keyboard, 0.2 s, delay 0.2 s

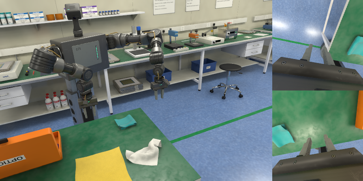R -330 646 1021, 0 100 0, -93 0 -37, 42. L 124 645 1206, 0 100 0, -93 0 -38, 35. Base. Camera 777, -3 43 90, 100 6 0

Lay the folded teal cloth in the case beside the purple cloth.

R> d13 f2 w5
